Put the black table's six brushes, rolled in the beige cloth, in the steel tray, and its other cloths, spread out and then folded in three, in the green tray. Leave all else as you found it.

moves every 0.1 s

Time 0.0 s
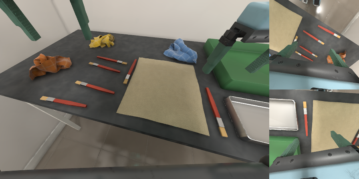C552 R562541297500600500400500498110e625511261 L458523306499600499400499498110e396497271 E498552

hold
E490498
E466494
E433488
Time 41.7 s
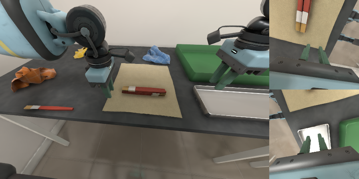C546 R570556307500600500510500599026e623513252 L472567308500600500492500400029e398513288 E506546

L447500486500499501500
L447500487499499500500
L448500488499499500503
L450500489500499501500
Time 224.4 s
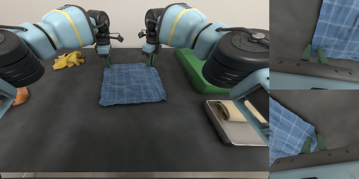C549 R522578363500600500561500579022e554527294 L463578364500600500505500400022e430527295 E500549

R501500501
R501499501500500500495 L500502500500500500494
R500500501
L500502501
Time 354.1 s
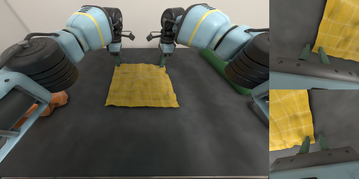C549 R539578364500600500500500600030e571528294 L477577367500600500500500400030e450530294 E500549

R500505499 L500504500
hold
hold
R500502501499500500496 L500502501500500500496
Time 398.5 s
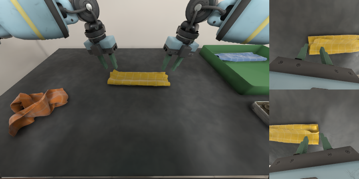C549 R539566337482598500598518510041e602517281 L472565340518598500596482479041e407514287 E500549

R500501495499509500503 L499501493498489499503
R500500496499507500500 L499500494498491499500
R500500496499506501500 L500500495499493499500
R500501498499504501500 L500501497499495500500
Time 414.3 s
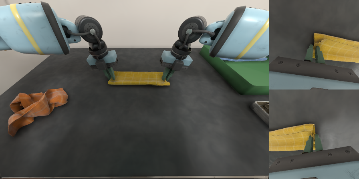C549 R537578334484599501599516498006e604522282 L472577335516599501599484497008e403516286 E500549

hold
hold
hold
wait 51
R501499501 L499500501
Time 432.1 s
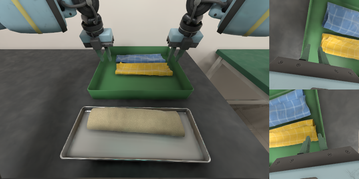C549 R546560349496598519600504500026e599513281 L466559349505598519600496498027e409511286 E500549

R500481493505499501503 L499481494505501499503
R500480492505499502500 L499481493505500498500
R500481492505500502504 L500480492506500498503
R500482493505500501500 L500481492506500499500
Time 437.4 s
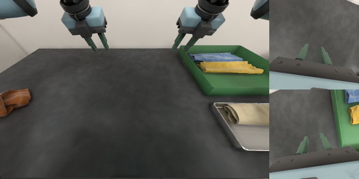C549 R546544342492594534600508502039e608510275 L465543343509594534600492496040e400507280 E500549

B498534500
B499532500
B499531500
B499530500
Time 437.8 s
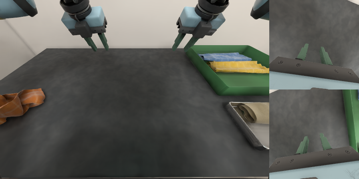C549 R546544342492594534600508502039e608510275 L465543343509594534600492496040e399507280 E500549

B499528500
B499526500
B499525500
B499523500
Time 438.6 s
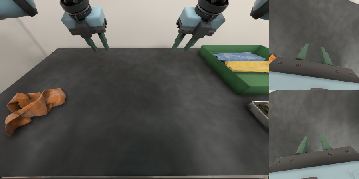C549 R546544342492594534600508502039e608510275 L465543343509594534600492496040e400507280 E500549

B499513500
B500511500
B500509500
B500508500
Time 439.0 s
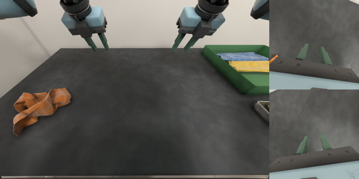C549 R546544342492594534600508502039e608510275 L465543343509594534600492496040e399507280 E500549

B500505500
B500503500
hold
hold
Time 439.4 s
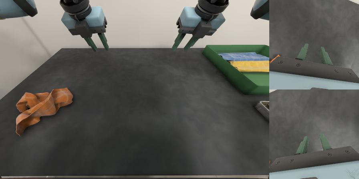C549 R546544342492594534600508502039e608510275 L465543343509594534600492496040e399507280 E500549

hold
E511499
E537498
E571495
E603494
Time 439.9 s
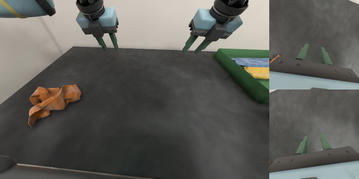C549 R560544335496594535599508489039e613510260 L480544346513594532598492483040e407507293 E507548

E621492
E624492
E608493
E578495
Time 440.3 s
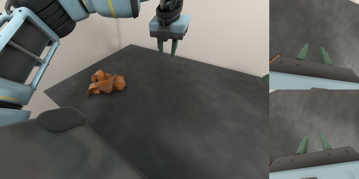C547 R604545291514594532581508442039e612511200 L540544340527594522577492437040e450508330 E537546

hold
hold
hold
hold
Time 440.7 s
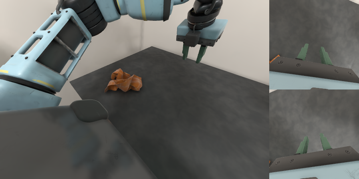C546 R612545275519594530571508430039e607511183 L556544333530594517567492426040e465508336 E546546

hold
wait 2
B499500504
B496500517
B491500535
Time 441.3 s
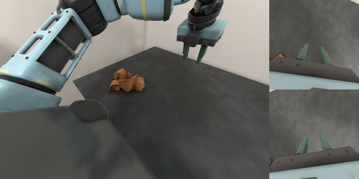C546 R612545274518594530571508430039e606511183 L556545333530594517567492426040e465508336 E546546

B488500550
B487500555
B488500550
B491500537
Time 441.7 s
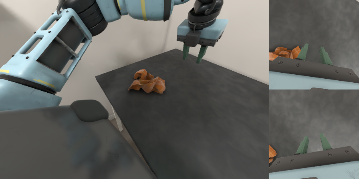C546 R612545274519594530571508430039e607511183 L556544333530594517567492426040e465508336 E546546

B495500518
hold
B500499500
B500499502
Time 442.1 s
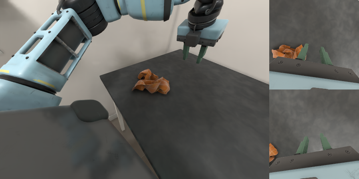C546 R612545274519594530571508430039e606511183 L556544333530594517567492426040e465508336 E546546

B499500505
B498501507
B498500508
B498500509
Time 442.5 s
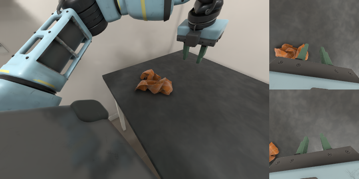C546 R612545274519594530571508430039e607511183 L556544333530594517567492426040e466508336 E546546

B498500510
B497500512
B497500513
B497500514
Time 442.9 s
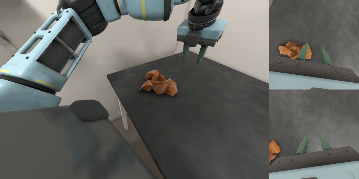C546 R612545274519594530571508430039e607511182 L556544333530594517567492426040e466508336 E546546

B496500514
B496500515
B496500516
B496500517
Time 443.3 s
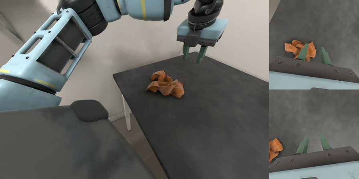C546 R612545274519594530571508430039e607511182 L556544333530594517567492426040e466508336 E546546

B496500517
B496500517
B496500517
B496500518
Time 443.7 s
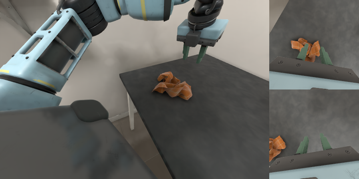C546 R612545274519594530571508430039e607511182 L556544333530594517567492426040e466508336 E546546

B496500518
B496500517
B496500516
B496500516
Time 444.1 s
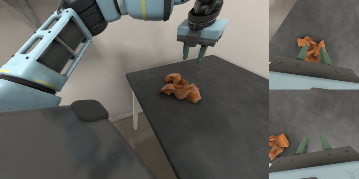C546 R612545274519594530571508430039e607511182 L556544333530594517567492426040e466508336 E546546

B496500515
B496500515
B496500514
B497500513
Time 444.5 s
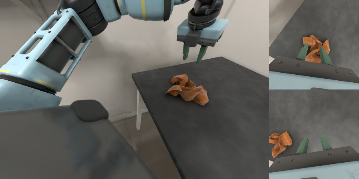C546 R612545274519594530571508430039e607511183 L556544333530594517567492426040e466508336 E546546

B497500511
B498500510
B498500509
B498500508
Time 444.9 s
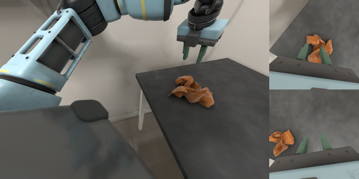C546 R612545274519594530571508430039e607511183 L556544333530594517567492426040e466508336 E546546

B498500507
B499500506
B499500504
hold
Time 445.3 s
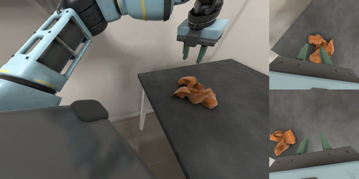C546 R612545274519594530571508430039e607511183 L556544333530594517567492426040e465508336 E546546

hold
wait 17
E496500
E477498
E446496
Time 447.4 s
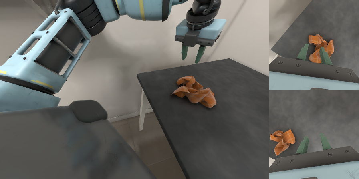C546 R611545277518594530573508432039e608511186 L554544334530594518569492428040e462508335 E544546

E413494
E391493
E385492
E397493
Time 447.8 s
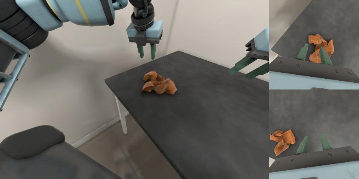C544 R582546318504594535594508467039e616512233 L507545347520594529592492462040e423509311 E520544

E426495
hold
hold
hold
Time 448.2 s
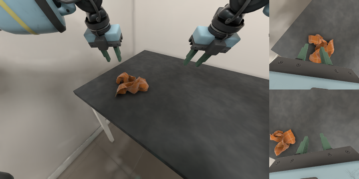C543 R557546336495594535599508492039e612512262 L477545345512594533599492486040e405509289 E506543

hold
hold
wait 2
E507496
E527487
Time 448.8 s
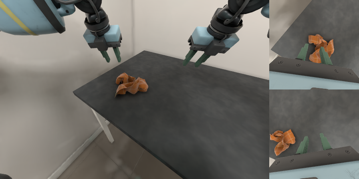C543 R558546335495594535599508491039e612512261 L478546345513594533599492485040e406509290 E507543

E557472
E590457
E619443
E639433
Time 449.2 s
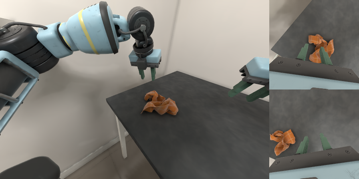C532 R594550303509594534588508454039e616516214 L524550343524594525585492449040e436513319 E529532

E649429
E647429
E634436
E611447
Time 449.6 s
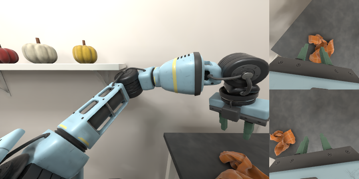C515 R620557232527594522545508411039e586523148 L587556306534594507539492408040e501520338 E565515

E579462
hold
hold
hold
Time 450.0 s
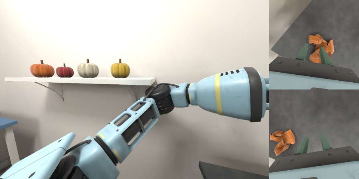C509 R619560208531594516525508404039e568526132 L601559286535594499520492402040e524522336 E577509

hold
hold
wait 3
Le504511502
Le509520502
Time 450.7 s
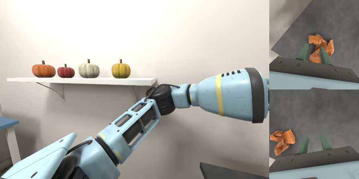C509 R619560207531594516525508404039e568526132 L601559286535594499520492402040e525524336 E577509

Le510522501
Le509521500
Le510524499
Le510523498
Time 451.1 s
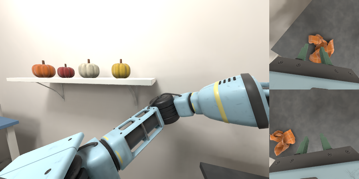C509 R619560207531594516525508404039e568526132 L601559286535594499520492402040e529534336 E577509

Le509522496
Le509521495
L500501500e509520494
Le505513497
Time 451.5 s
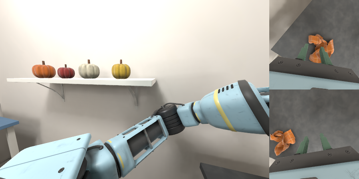C509 R619560207531594516525508404039e568526132 L601559286535594499520492402040e533544334 E577509

hold
hold
hold
hold
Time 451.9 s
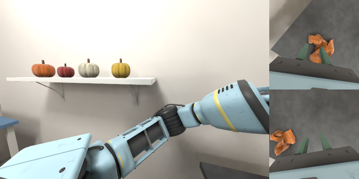C509 R619559207531594516525508404039e567525132 L601558286535594499519492402040e534544334 E577509

E499500
E485507
E459520
E426536
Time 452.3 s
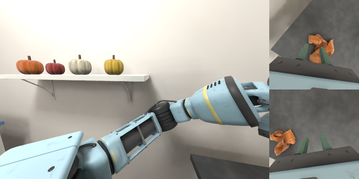C512 R620558219530594519534508406039e576524139 L595557295535594503529492405040e523543337 E572511

E395551
E370562
E355569
E351571
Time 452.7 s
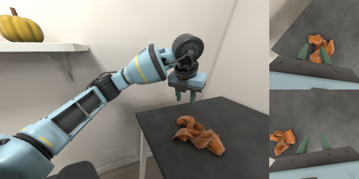C527 R606552284515594532579508439039e611518193 L544551336528594521575492434040e462537333 E540527

E358568
E377560
E404546
E439529
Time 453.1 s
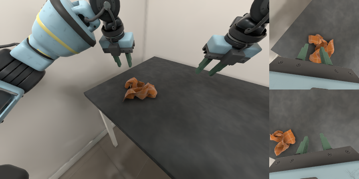C541 R564546331497594535599508485039e614513254 L485545345514594532598492480040e414531302 E510541

hold
hold
hold
hold
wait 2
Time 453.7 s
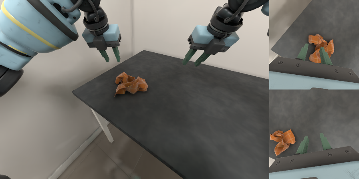C543 R557545336495594535599508492039e611512263 L477545344512594533599492487040e409530296 E506543

R496501501 L500500497
R491502503500501499500 L501501493501499501500e495494497
R484503506499503499500 L501503488503498501500e490492495
R478503508499503499500 L502503484504497501500e491489495
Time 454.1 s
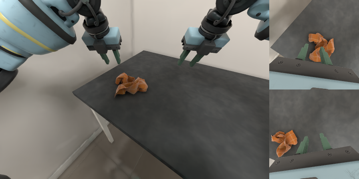C543 R552547338497594534599507490039e608511265 L477546341510593536599493488040e407529296 E506543

R473506509499504498500 L501506480504496502500e490493495
R470506511499505497500 L502505477505496502500e491492495
R468507511498505497500 L501507476506496502500e493495496
R468508511498505497500 L501507477506495502500e496492497
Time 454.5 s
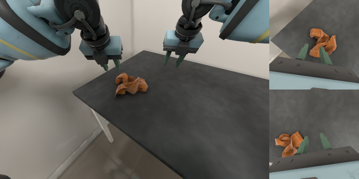C543 R538550343503595532598503483039e595510273 L477549331505589545600497495040e404526294 E506543

R470508510499505497500 L501508478505495502500e497489496
R473508509499505498497 L500509480505496502500e498492497
R475510509499506499497 L499513482507497502500e497497498
R475514509498507500500 L499517483509498501500e497504500
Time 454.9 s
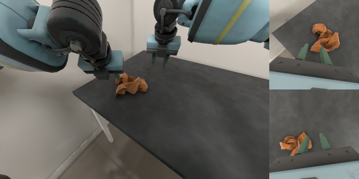C543 R526554347508595529597500474036e580510279 L477554322500584554600500500040e402523292 E506543

R475517508498508501500 L499522483510499500500e496508501
R476520508497509501500 L498527484510500500500
R478520508497508501500 L498528485510500500500
R480517507498507501500 L499526487509499500500e502508503
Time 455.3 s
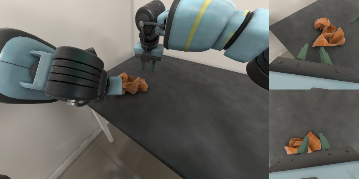C543 R516562350510597523593500462036e567515283 L476565315500575566600500501040e401527293 E506543

R486514504499506501500 L499520490507499500500e504503502
R491510503499504501500 L499513494505500501500e503503502
R496504502 L500507497e503501501
L500503499500500500500e502500500
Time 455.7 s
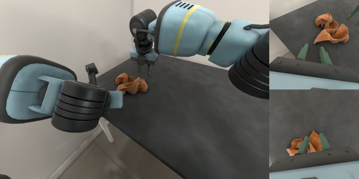C543 R513567352510597522591500458036e561518284 L476571313499571571600500501040e402529294 E506543

Le500502500
hold
R499499500
hold
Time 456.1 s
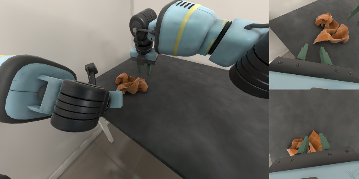C543 R513566351510597522591500458036e561518284 L476570313499571571600500501040e402529294 E506543

hold
R500506501 L501506503
R499512502 L503512507500500500503
R499517503 L504515510
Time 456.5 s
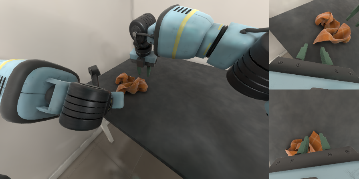C543 R512570352510597522591500458036e561519285 L477574315499571571600500502043e403531294 E506543

R499518503 L504514512
R499517501 L502510512
R499514500 L500506511
R500511499 L499503512
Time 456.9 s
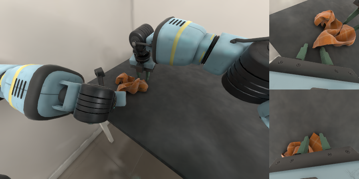C543 R512577352510597522591500458036e561523286 L478578320499571571600500501043e403534295 E506543

R500510498 L499502511e497499499
R499509499 L499501510e498498499
R499508500 L499500509e498500499
R500506500 L499500508e500500499
